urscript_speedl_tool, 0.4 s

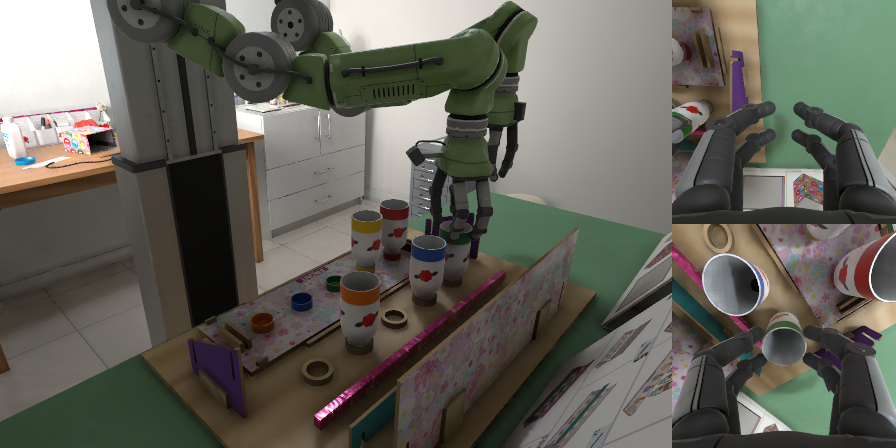R 197 301 678, 0 100 0, -18 0 98, 43, tips 18 -30 147, 18 30 146, -18 31 146, -18 -30 146. L 300 258 848, 0 100 0, 70 0 72, 19, tips 18 18 146, 18 -17 146, -18 -18 146, -18 17 146. Base. Camera 1257, 0 40 92, 100 1 0

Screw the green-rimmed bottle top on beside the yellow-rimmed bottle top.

speedl(in_tool([-0.001, 0.000, 0.010, -0.01, 0.00, 0.00]), a=5) # right
rq_move(185) # right
set_thumb([0.000, 0.004, 0.001]) # right
set_index([0.000, -0.007, -0.001]) # right
set_middle([0.000, -0.008, -0.001]) # right
set_ring([0.000, 0.007, -0.001]) # right
speedl(in_tool([0.000, 0.000, 0.000, 0.00, 0.00, 0.00]), a=5) # left
rq_move(216) # left
set_thumb([0.000, 0.000, 0.000]) # left
set_index([0.000, 0.000, 0.000]) # left
set_middle([0.000, 0.000, 0.000]) # left
set_ring([0.000, 0.000, 0.000]) # left
set_base([0.000, 0.000, 0.000])
